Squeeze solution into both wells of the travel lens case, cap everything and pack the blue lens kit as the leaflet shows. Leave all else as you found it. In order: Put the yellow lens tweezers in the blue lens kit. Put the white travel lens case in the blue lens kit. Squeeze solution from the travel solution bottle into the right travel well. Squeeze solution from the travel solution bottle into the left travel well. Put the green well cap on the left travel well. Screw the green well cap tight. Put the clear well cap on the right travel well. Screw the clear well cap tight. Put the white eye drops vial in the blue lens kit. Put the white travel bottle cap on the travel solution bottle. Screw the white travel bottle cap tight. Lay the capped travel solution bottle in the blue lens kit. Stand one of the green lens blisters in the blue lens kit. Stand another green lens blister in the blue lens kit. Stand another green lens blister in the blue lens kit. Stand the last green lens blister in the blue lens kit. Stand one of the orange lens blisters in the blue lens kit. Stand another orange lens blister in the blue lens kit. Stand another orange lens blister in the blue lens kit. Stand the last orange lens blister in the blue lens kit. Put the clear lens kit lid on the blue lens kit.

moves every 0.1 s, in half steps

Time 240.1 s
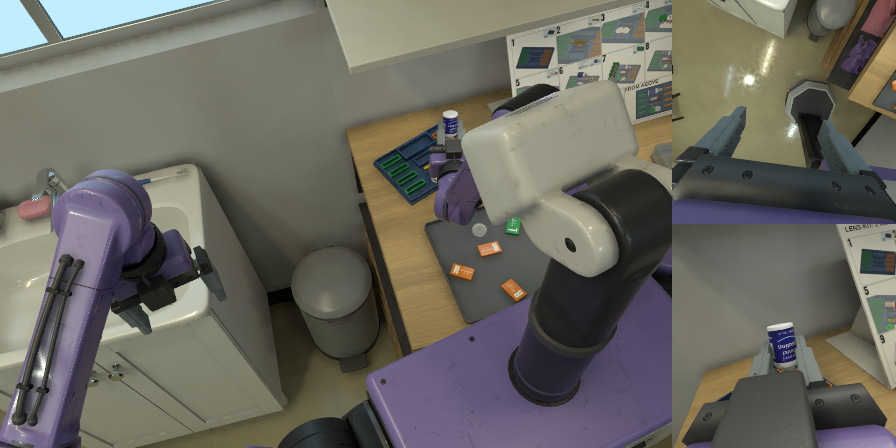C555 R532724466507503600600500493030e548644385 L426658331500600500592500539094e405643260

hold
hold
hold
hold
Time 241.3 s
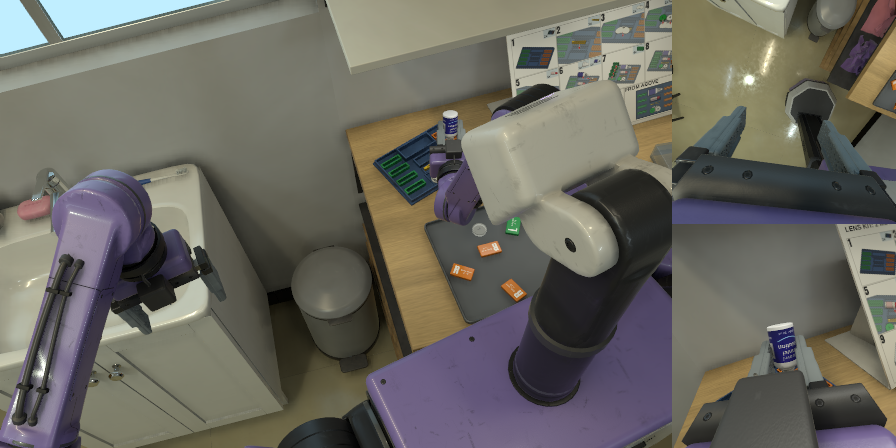C555 R532724466507503600600500493030e548644385 L426658331500600500592500539094e405643260

hold
hold
hold
hold
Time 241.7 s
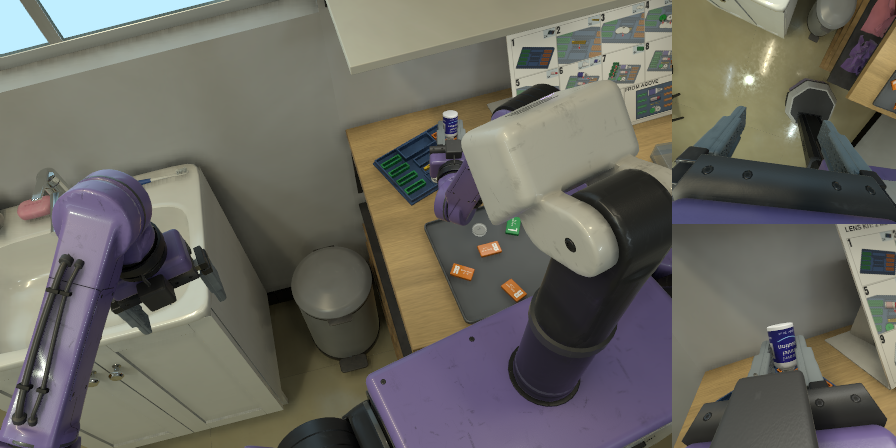C555 R532724466507503600600500493030e548644385 L426658331500600500592500539094e405643260

hold
hold
hold
hold
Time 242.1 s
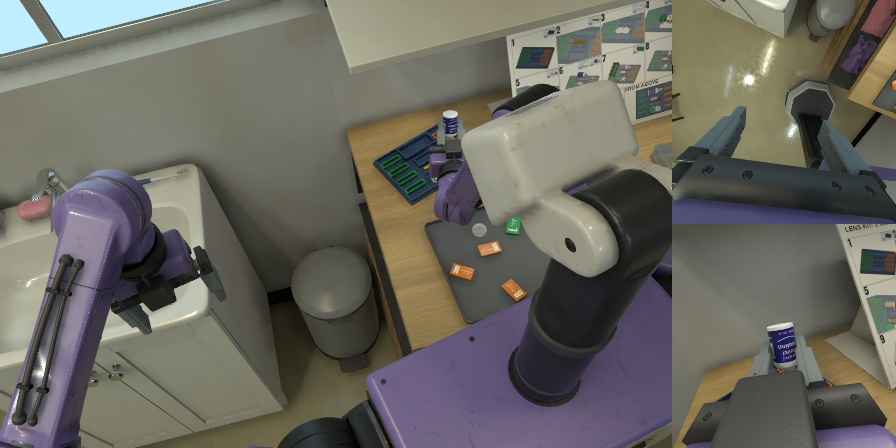C555 R532724466507503600600500493030e548644385 L426658331500600500592500539094e405643260

hold
hold
hold
hold
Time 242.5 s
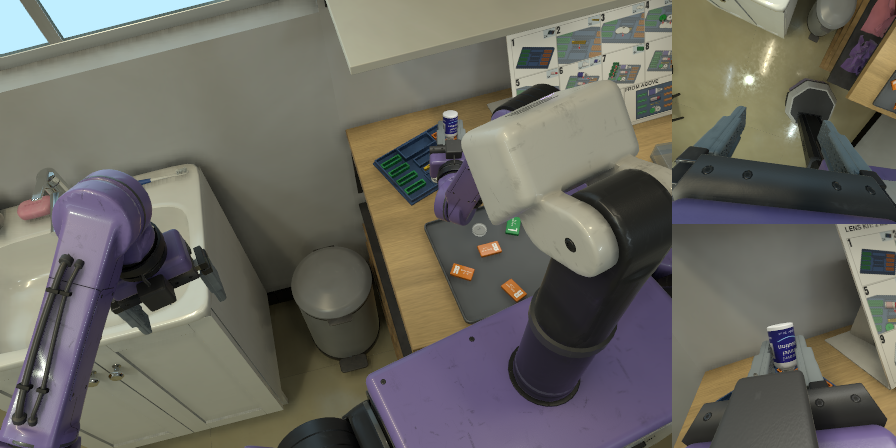C555 R532724466507503600600500493030e548644385 L426658331500600500592500539094e405643260

hold
hold
hold
hold
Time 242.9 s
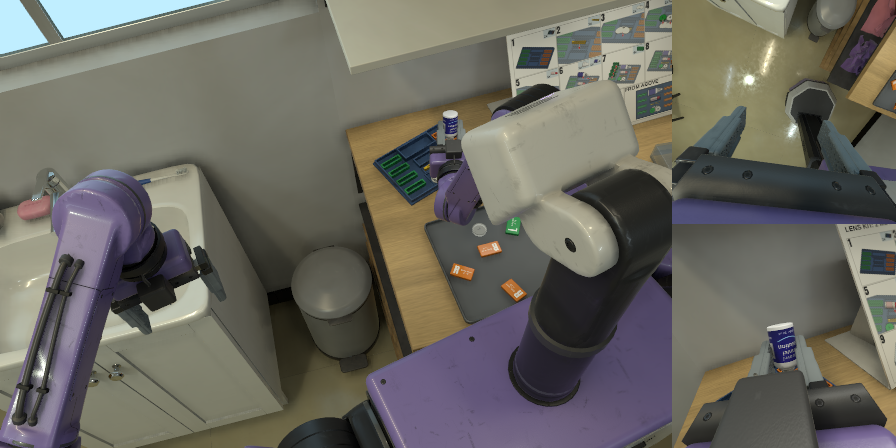C555 R532724466507503600600500493030e548644385 L426658331500600500592500539094e405643260

hold
hold
hold
hold
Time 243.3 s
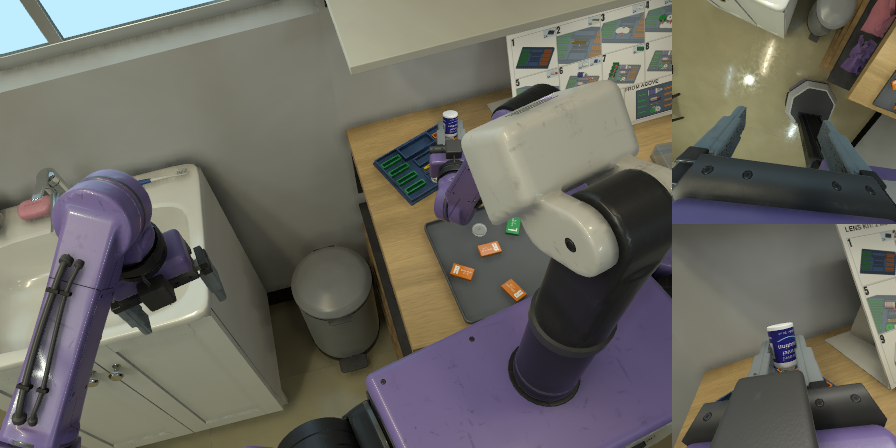C555 R532724466507503600600500493030e548644385 L426658331500600500592500539094e405643260

hold
hold
hold
hold
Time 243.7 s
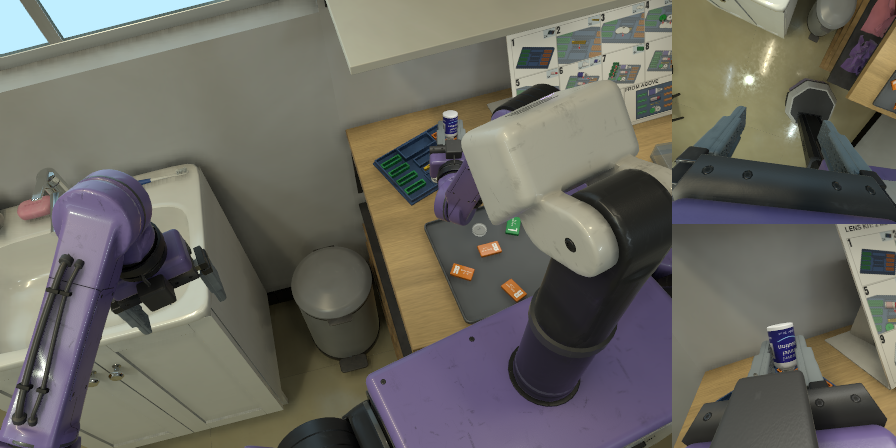C555 R532724466507503600600500493030e548644385 L426658331500600500592500539094e405643260

hold
hold
hold
hold
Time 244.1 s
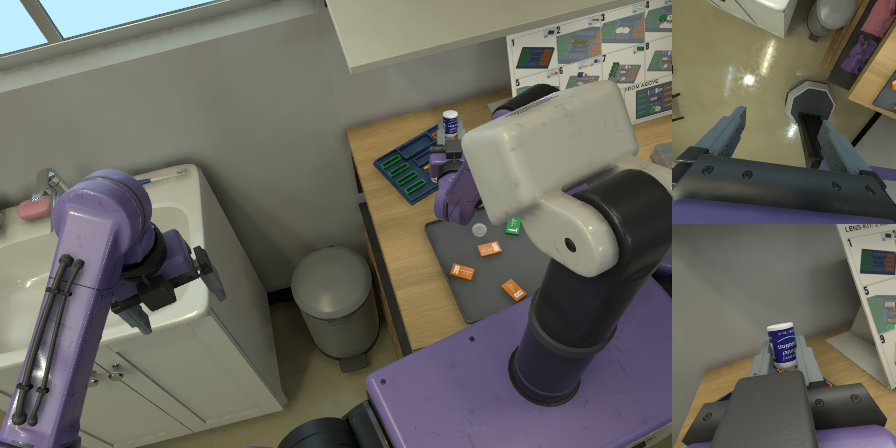C555 R532724466507503600600500493030e548644385 L426658331500600500592500539094e405643260

hold
hold
hold
hold
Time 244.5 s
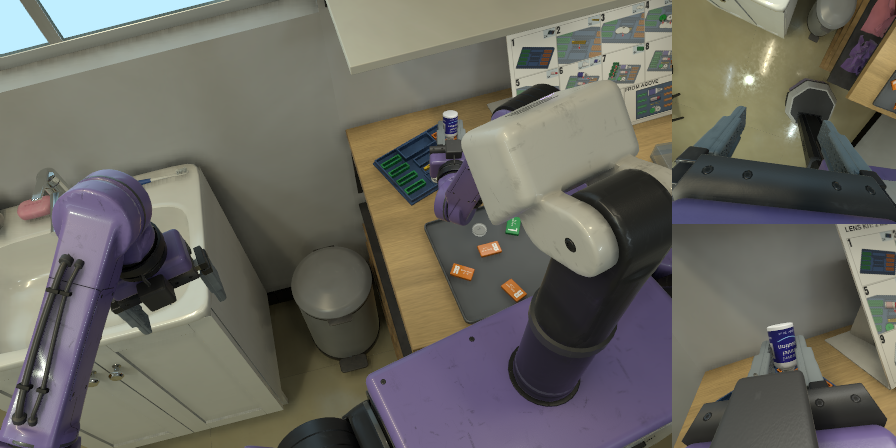C555 R532724466507503600600500493030e548644385 L426658331500600500592500539094e405643260

hold
hold
hold
hold
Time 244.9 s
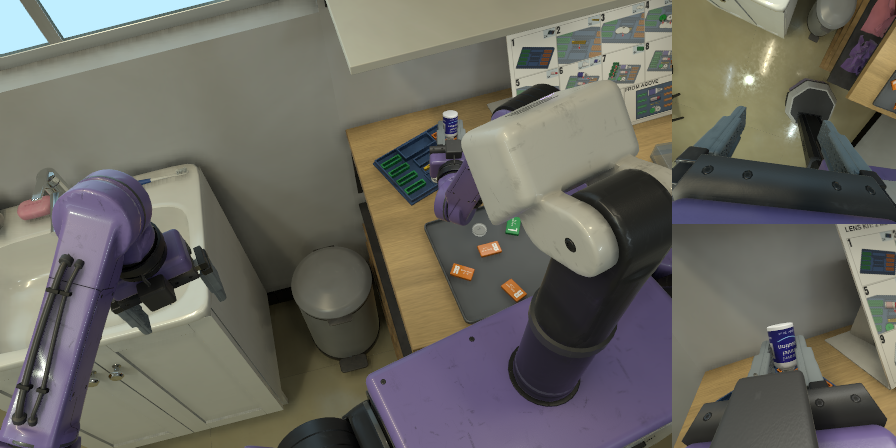C555 R532724466507503600600500493030e548644385 L426658331500600500592500539094e405643260

hold
hold
hold
hold
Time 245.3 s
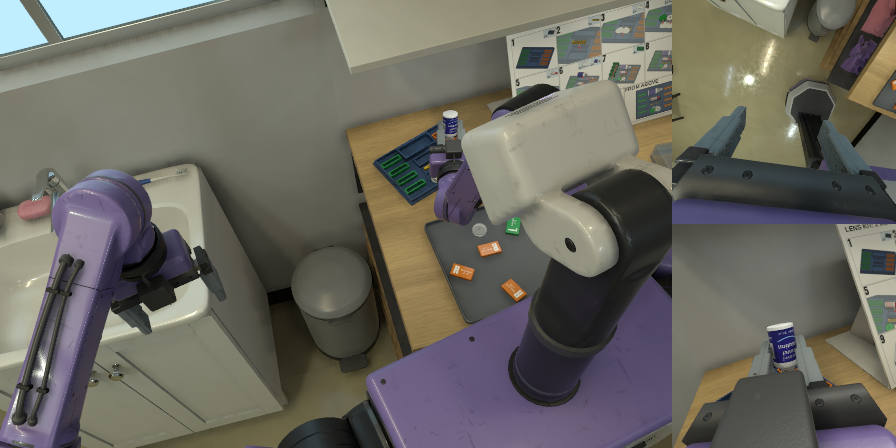C555 R532724466507503600600500493030e548644385 L426658331500600500592500539094e405643260

hold
hold
hold
hold
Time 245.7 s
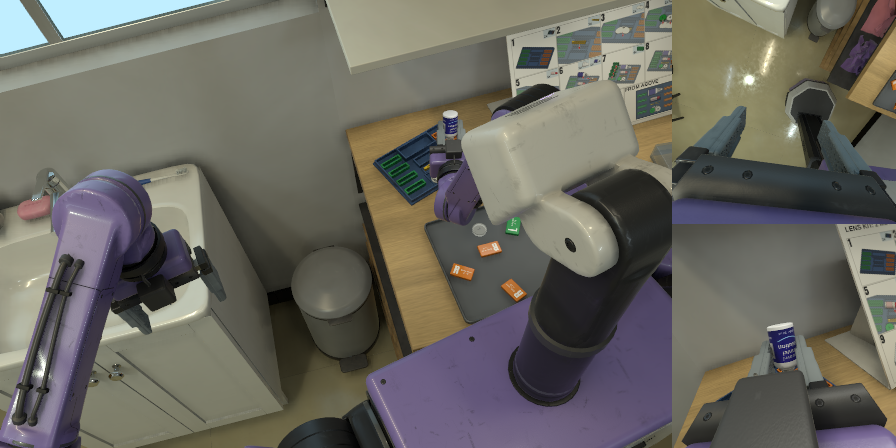C555 R532724466507503600600500493030e548644385 L426658331500600500592500539094e405643260

hold
hold
hold
hold
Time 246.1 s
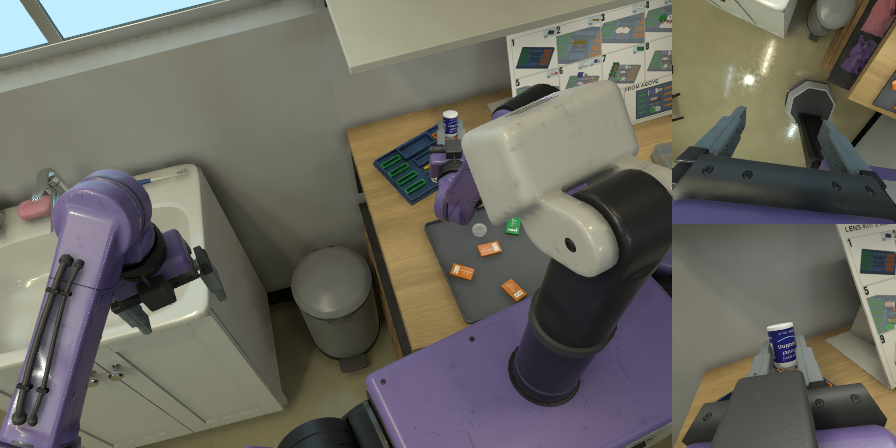C555 R532724466507503600600500493030e548644385 L426658331500600500592500539094e405643260

hold
hold
hold
hold
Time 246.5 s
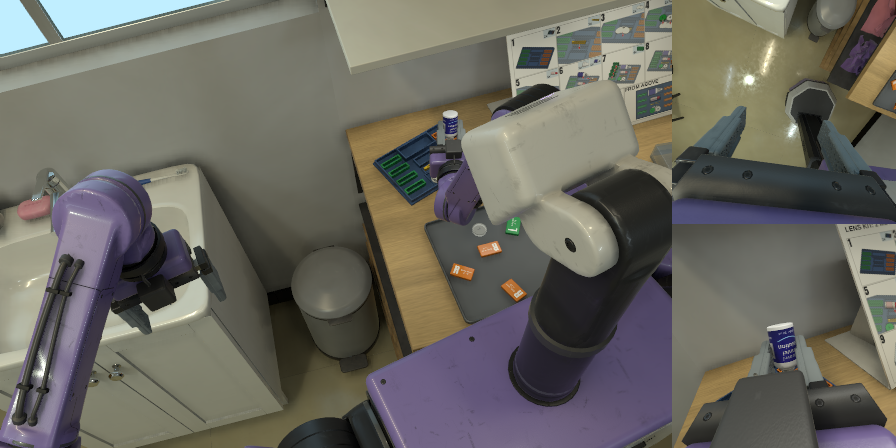C555 R532724466507503600600500493030e548644385 L426658331500600500592500539094e405643260

hold
hold
hold
hold
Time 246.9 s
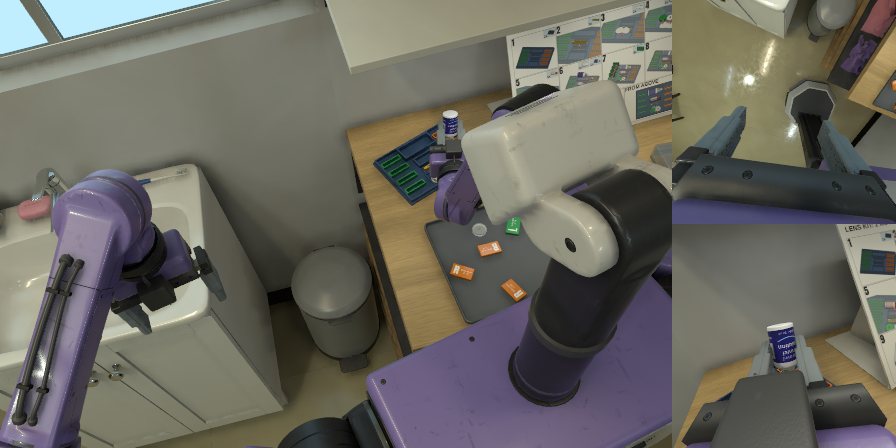C555 R532724466507503600600500493030e548644385 L426658331500600500592500539094e405643260

hold
hold
hold
hold
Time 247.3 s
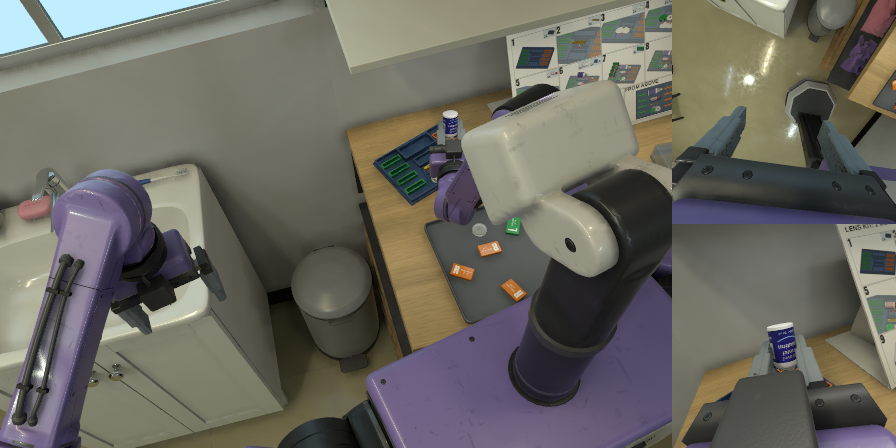C555 R532724466507503600600500493030e548644385 L426658331500600500592500539094e405643260

hold
hold
hold
hold
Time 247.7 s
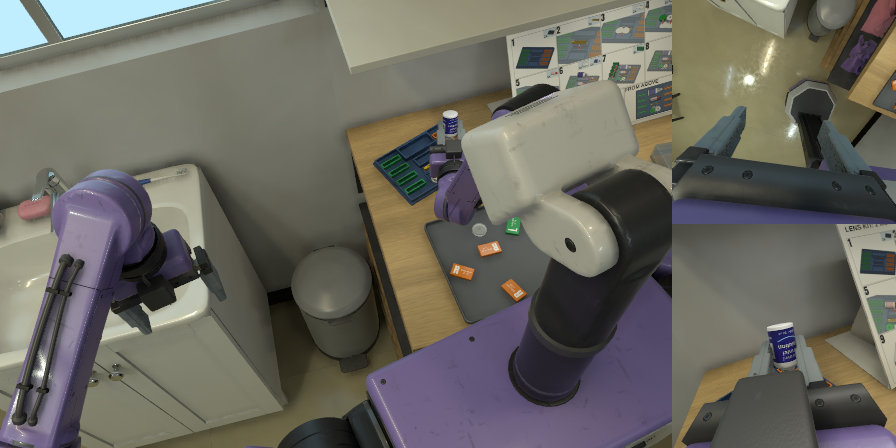C555 R532724466507503600600500493030e548644385 L426658331500600500592500539094e405643260

hold
hold
hold
hold
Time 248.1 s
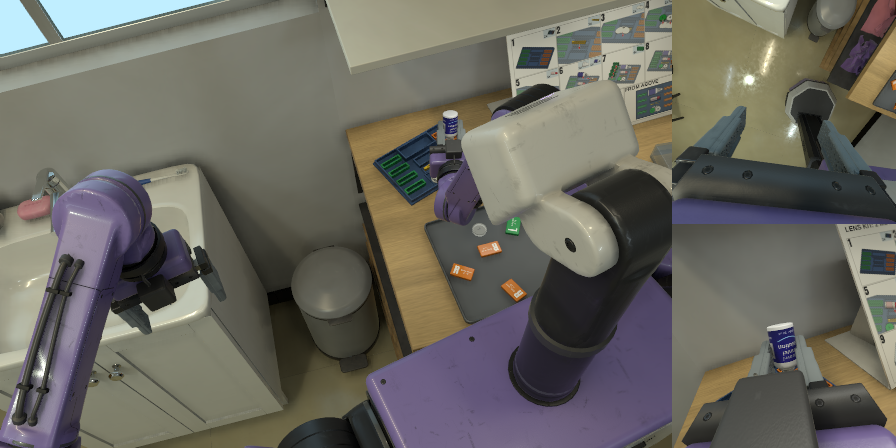C555 R532724466507503600600500493030e548644385 L426658331500600500592500539094e405643260

hold
hold
hold
hold
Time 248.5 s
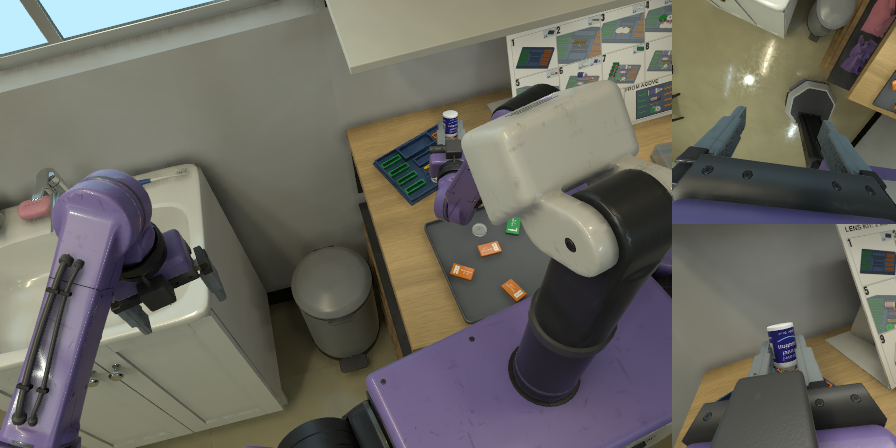C555 R532724466507503600600500493030e548644385 L426658331500600500592500539094e405643260

hold
hold
hold
hold
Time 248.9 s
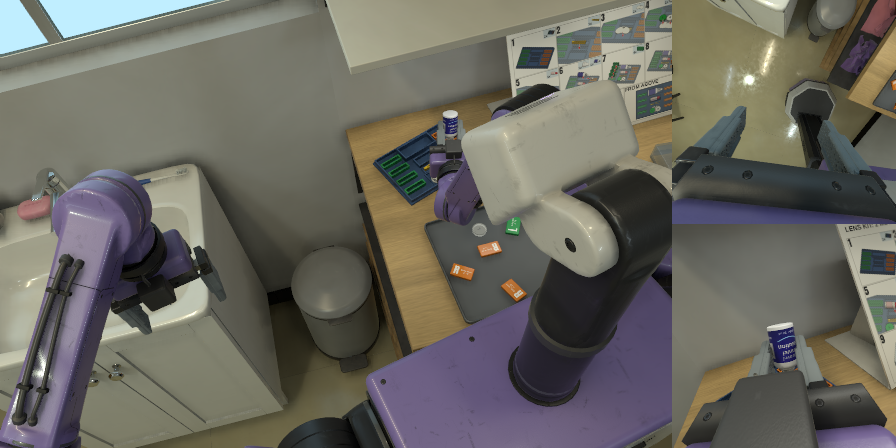C555 R532724466507503600600500493030e548644385 L426658331500600500592500539094e405643260

hold
hold
hold
hold
